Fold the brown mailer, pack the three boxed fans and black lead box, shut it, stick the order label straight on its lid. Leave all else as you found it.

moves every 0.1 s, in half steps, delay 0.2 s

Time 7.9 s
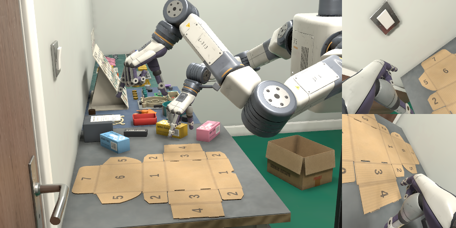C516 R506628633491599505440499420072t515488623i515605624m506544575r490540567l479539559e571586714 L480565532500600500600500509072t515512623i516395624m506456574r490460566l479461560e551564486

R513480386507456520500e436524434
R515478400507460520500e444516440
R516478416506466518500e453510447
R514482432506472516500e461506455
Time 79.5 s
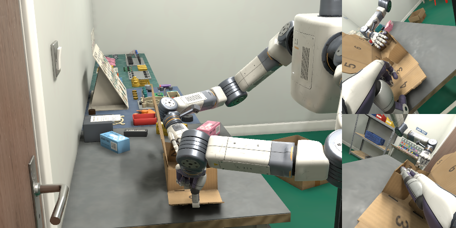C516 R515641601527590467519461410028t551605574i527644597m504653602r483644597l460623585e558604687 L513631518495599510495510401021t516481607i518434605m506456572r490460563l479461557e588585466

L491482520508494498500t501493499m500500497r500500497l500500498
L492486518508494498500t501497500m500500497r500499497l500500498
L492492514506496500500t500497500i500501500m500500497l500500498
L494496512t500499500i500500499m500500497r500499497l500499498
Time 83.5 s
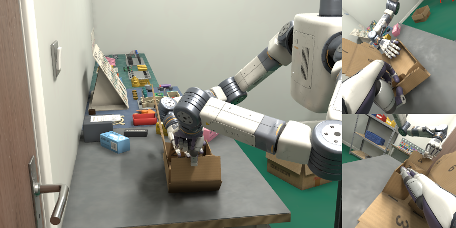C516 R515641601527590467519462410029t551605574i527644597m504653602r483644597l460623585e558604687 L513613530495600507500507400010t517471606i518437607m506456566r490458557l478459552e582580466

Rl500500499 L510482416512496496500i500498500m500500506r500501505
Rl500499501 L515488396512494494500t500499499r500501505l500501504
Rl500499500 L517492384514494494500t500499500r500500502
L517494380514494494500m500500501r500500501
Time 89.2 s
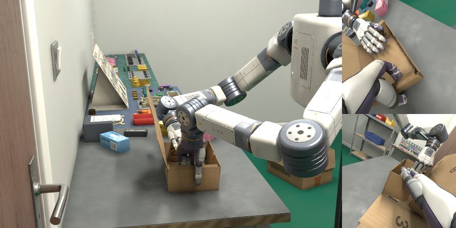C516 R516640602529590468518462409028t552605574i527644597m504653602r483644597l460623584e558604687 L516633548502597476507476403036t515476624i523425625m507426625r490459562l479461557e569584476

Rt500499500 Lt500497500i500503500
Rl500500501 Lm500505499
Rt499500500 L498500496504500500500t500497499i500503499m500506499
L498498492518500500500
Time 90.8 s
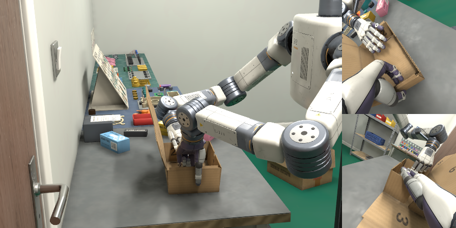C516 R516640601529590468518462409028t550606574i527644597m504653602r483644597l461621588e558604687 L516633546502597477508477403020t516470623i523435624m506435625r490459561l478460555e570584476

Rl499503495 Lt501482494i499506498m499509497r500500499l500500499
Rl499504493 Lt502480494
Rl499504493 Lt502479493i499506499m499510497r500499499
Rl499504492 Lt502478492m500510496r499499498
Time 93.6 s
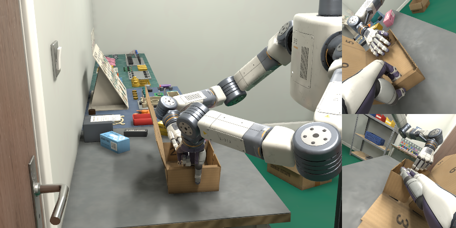C516 R516640602529590468518462409029t551605575i527644597m504653602r483644597l460623584e558603687 L516632546499600496505496400008t516466623i522443623m506444623r489456556l478458551e576584472

L498502498510498498500t500500499i500497500m500497500r500500501
Rl500499502 L498504496508498500500r500500501
Rt500500499
L500504496502498498500t500497499m500501499
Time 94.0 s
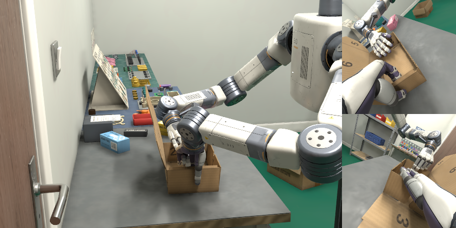C516 R516640602529590468518462409029t551605575i527644597m504653602r483644597l460622585e558603687 L515631546499600503506503400016t516470624i523439623m507440624r490456556l478458551e578585471

Rl500501500 Lt499499501i501495502m500499501r500504509l501503508
Rt501500501 Lt499494499i501498501m500501500r500504508l501503507
Rt503499501 Lt500489498i500501500m499504499r500503505l501501504
Rt501500501l499501499 L500514498m499506498r500499499l501499498
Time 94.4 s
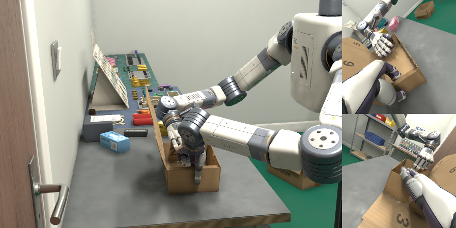C516 R516640602529590468518462409029t551605574i527644597m504653602r483644597l460623585e558603687 L515631546499600504506504400018t516470624i523436625m507438625r490458559l478460555e578585471

Rt499500500 L498518500t501493498m500505498r500499498
Rt497501500 L500522500t500495499i500500501m500503499r500499498l501499498
Rt498500500l500499501 L500522498t500497500i500499501m500501500l500499498
Rl501499500 L500522496t500497499i500498500r500501501
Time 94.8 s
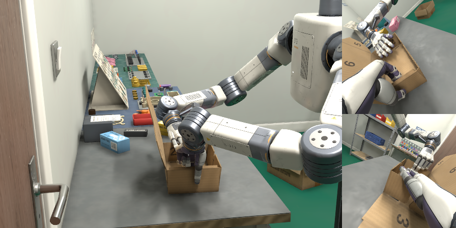C516 R516640602529590468518462409029t552605574i527644597m504653602r483644597l459624584e558603687 L515631546499600504506504400015t516468624i523438624m506440624r490457558l479460555e578585471

Rl501499500 L500524496t500497499i500498500m500500501r500502503l500501500
Lt500497499m500499500r500502504l501501502
Rt500500501 Lr500502506
Rl500501499 Ll501501502
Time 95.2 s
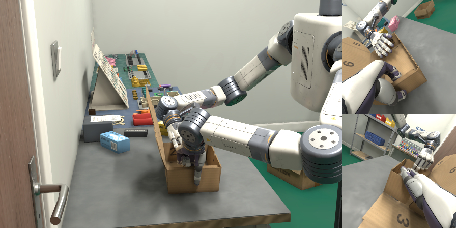C516 R516640602529590468518462409029t551605574i527644597m504653602r483644597l460623585e558603687 L515632546498600504506504400018t516470624i523436625m506439625r490457556l478459554e578585471

Lt500495499i500501500m500502500
Lt500493499r500501504
Rt498500501 L500524496i500502499m500503499r500501503l500499499
Rt499500501 L500528496t500494499i500501500l500499498
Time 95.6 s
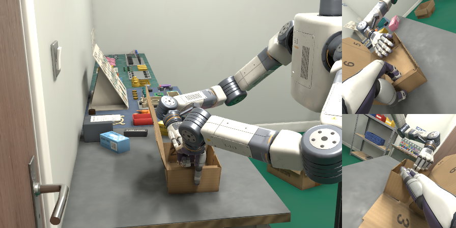C516 R516640602529590468518462409028t552605574i527644597m504653602r483644597l460623584e558603687 L515632546498600504506504400019t516470624i523436625m506438625r490458557l479461556e579585471

Rl500500501 L500532496t500495499i500499500m500502500
L500534494t500496499m500501500l501500500
Rt500499500l500499502 L500534494t499497499r500502505l501500501
Rt501499500l500499501 L502534494m500499500r500502506l501501502
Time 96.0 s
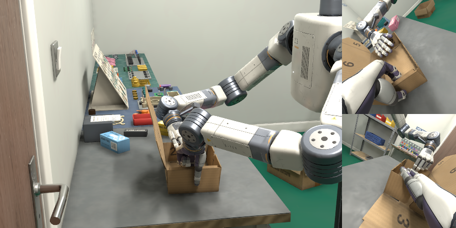C516 R516640602529590468518462409028t552605575i527644597m504653602r483644597l460624584e558603687 L515632547497600504506504400019t516471625i523436625m506439625r490457556l478460554e578586471

L502536492i500499500r500502507
Rt499500500 Lt500494499m500501500l500500502
Rt498501500l500499501 Lt500492498i500501500m500503499l500500501
Rl500499501 Lt500490498i500503500m500504499r500501505l500499499
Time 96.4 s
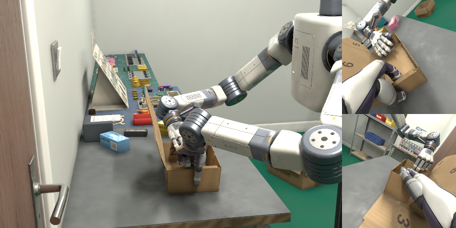C516 R516640602529590468518462409029t552605574i527644597m504653602r483644597l460623585e558603687 L515632547496600503506504400021t516472625i523435625m506437625r490458555l479461556e579586471

Rt498501500 Lr500500503l501499498
Ll501499498
Rt499500500 L502536492t500491498m500502499l501499498
Rl500501499 L502532492500500492500t500493499i500499500m500501500
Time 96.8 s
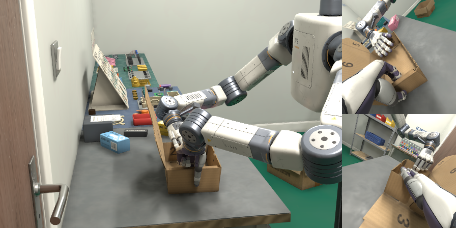C516 R516640602529590468518462409028t550606574i527644597m504653602r483644597l460622586e558603687 L515632547496600503506503400018t516472625i523438625m507439625r490457555l478460555e578586471

L504518492486500490500t500494499i500498500r500501505
L506502494472498487500t500492499i500499500r500502506l500501501
L506500496474498489500t501486496i500504499m499505498
L504504498482498494500t502479492i499509497m499511495r500501503
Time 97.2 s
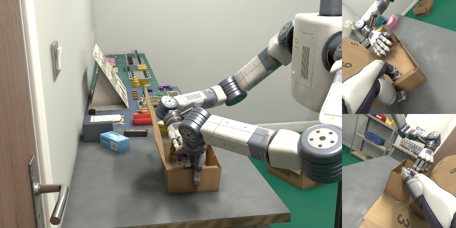C516 R516640602529590468518462409028t550606574i527644597m504653602r483644597l460623585e558603687 L515632546498600496505496400017t515470624i523437625m507439625r490457555l479459554e575584472

L504510500488500496500t503471487i498513495m499516491r500499500l501499499
L504510500488500496500t504472487i498511496r500499499l501499498
L502512502488500496500t504471486m499511494
L504512500m499512495l500499498
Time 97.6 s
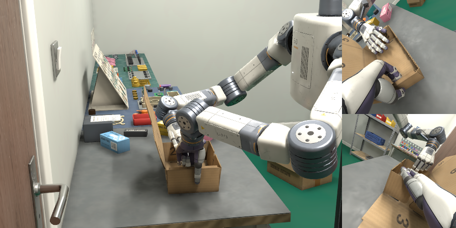C516 R516640602529590468518462409028t550605574i527644597m504653602r483644597l460623585e558603687 L516632545502598482506482402004t515463623i522444622m506444622r490457557l479459554e571583474

Rt498500501 L504508496510500498500t504471486
Rl499500499 L502506490528500501500r500500499
L504506486538500501500i500508497l500500499
L504506484536498501500
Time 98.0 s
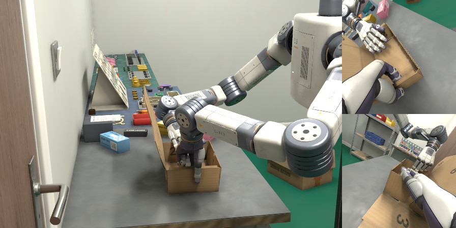C516 R516640602529590468518462409028t550605574i527644597m504653602r483644597l460623585e558603687 L516632545502599484505484401004t515463623i522444623m507445623r490457556l478458552e573584473

Rl500500501 L502508488510498498500r500501500
Rl501500501 L500510494482496496500t504469485i499506497m498510494
L500512502466496493500t504470485i498507497
Rl501500500 L500512504464498495500t503471486
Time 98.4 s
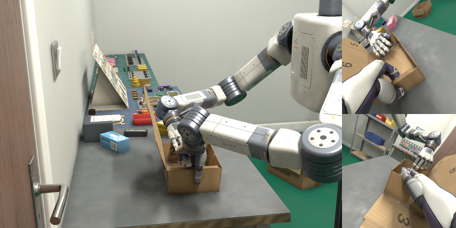C516 R516640602529590468518462409028t549605574i527644597m504653602r483644597l460623585e558603687 L516631544500600494505494400004t516463623i523444623m506445623r490456555l478458551e576584472

L500510502474498497500t504472486m500512494
L498510498488498498500
hold
hold
